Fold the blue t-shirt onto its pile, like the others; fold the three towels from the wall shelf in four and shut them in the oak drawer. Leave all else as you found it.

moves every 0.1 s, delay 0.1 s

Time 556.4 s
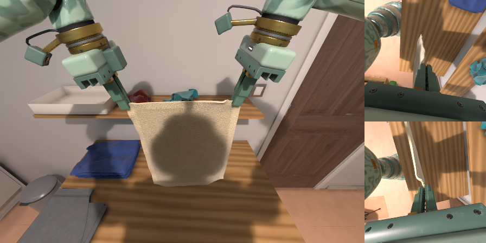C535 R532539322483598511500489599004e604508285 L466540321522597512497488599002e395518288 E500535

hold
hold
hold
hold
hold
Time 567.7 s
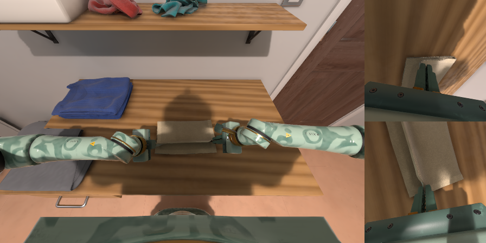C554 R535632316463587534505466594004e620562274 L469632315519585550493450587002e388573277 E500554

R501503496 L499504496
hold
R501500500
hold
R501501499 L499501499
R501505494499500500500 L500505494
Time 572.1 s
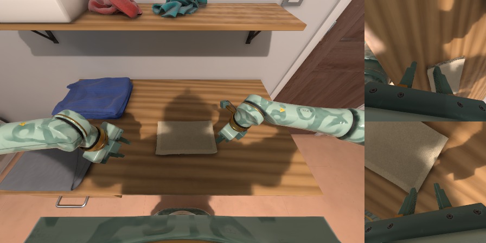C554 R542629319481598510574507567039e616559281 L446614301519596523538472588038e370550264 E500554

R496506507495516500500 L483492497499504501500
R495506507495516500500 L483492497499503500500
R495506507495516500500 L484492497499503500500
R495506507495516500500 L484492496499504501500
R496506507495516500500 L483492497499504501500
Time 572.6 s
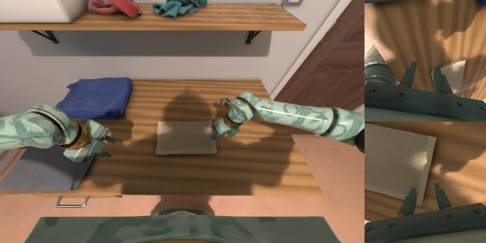C554 R539632323483598505590513541039e611563284 L437610300520596520544473586038e365545254 E500554

R496507507495516501500 L483492497499504501500
R495506507495516501500 L484492497499504501500
R496506507495516500500 L484492497499504501500
R496506507495516500500 L484492497499504501500
R496504506497513500500 L488494497499503501500
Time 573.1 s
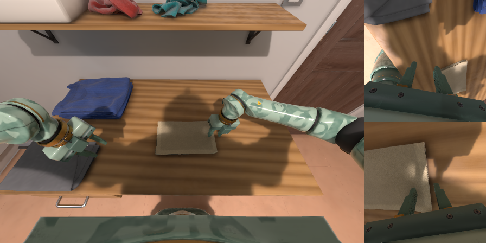C554 R537636327484599500598516510039e605567287 L428606298519597516551476583038e363541244 E500554

R498502502 L494497498
hold
R501500500500500500500
hold
hold
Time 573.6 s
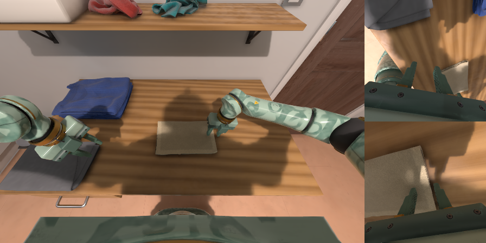C554 R536637328484599499599516501039e604569287 L426605297519597515553477582038e362540241 E500554

R500503499
R500506499
R500508500
R500508500
R500508500
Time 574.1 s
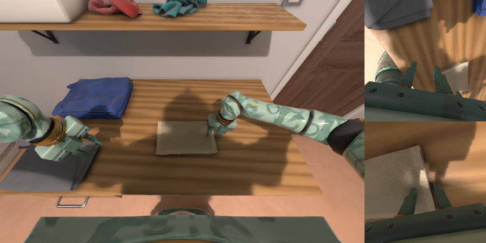C554 R536640328484599499599516501039e603570287 L426605297519597515553477582038e362540241 E500554

R500507500
R500504499
R500503499 L500499500
hold
hold
R499503499500500500495
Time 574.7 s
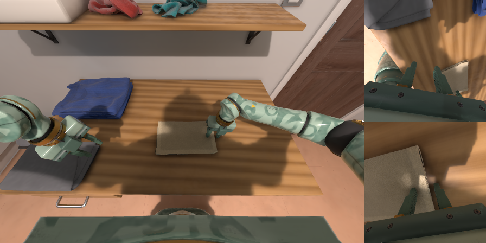C554 R536642328484599500599516501039e602571287 L426605298519597515553477582038e362540242 E500554

R497502499500500500488
R496502499
R496501500500500501490
R497501499500500501490
R497501499500500500493
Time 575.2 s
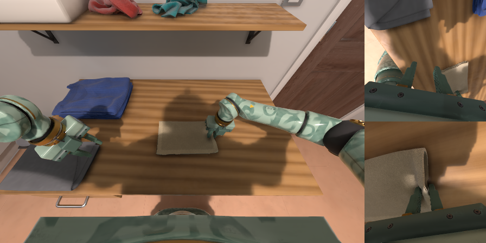C554 R535642328484599500599516501018e602571288 L426605298519597515553477582038e362540242 E500554

R497501499
R497501499500500500495
R497501499
R497501499
R496500499
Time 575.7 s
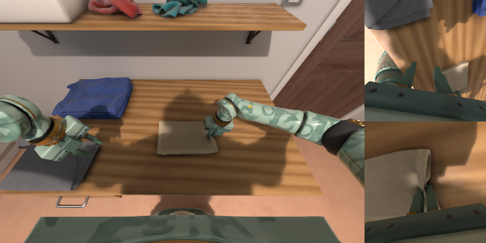C554 R534642328484599500599516501008e601572288 L426605298519597515553477582038e362540241 E500554

R496500499
hold
R499498500
R496485499500500497500
R493474499500500494500
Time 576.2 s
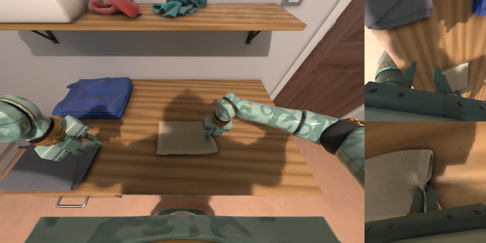C554 R532641328484599499599516501007e600571288 L426605297519597515553477582038e362540241 E500554

R495479500500500495500
hold
hold
hold
hold
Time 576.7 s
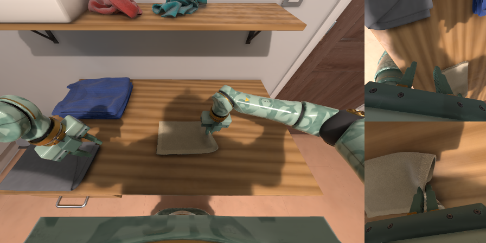C554 R531634328490599500599510501007e598567292 L426605297519597515553477582038e362540241 E500554

hold
R489492500500500498500
R477484500500500496500
R472480501500500495500
R473481500500500495500
R476485500500500495500
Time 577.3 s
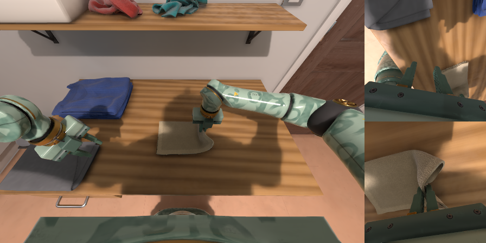C554 R522627328496600499600504501007e591564297 L426605297519597515553477582038e362540241 E500554

R477488500500500496500
R478490499500500497500
R478491499500500497500
R478490500500500497500
R478491499500500497500
